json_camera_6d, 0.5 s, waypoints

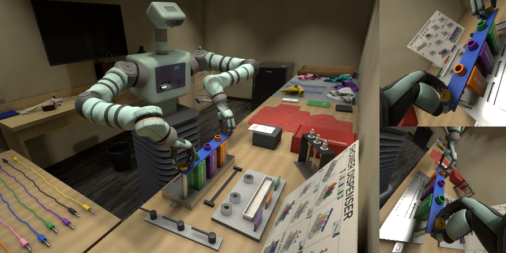R -21 123 701, 4 92 40, 88 -22 43, 23, tips 13 20 105, 20 54 105, 6 57 106. L 150 16 921, 6 91 40, -55 -31 78, 22, tips 14 -23 104, 20 -58 105, 6 -58 105. Base. Camera 544, -6 -92 -40
{"right": {"position": [-0.021, 0.123, 0.701], "rotation": [-0.478, -0.330, 0.814, 0.878, -0.221, 0.425], "gripper": 0.023, "thumb": [0.013, 0.020, 0.105], "index": [0.020, 0.054, 0.105], "middle": [0.006, 0.057, 0.106]}, "left": {"position": [0.150, 0.016, 0.921], "rotation": [-0.834, 0.265, -0.483, -0.548, -0.310, 0.777], "gripper": 0.022, "thumb": [0.014, -0.023, 0.104], "index": [0.020, -0.058, 0.105], "middle": [0.006, -0.058, 0.105]}, "base": [0.000, 0.000, 0.000]}

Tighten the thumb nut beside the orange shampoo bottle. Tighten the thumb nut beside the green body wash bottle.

{"right": {"position": [-0.022, 0.123, 0.700], "rotation": [0.537, -0.361, 0.763, 0.842, 0.176, -0.509], "gripper": 0.006, "thumb": [0.014, 0.038, 0.099], "index": [0.018, 0.045, 0.102], "middle": [0.005, 0.044, 0.101]}, "left": {"position": [0.151, 0.016, 0.921], "rotation": [-0.886, -0.136, 0.443, 0.459, -0.382, 0.802], "gripper": 0.006, "thumb": [0.014, -0.040, 0.099], "index": [0.019, -0.048, 0.103], "middle": [0.005, -0.048, 0.102]}, "base": [0.000, 0.000, 0.000]}
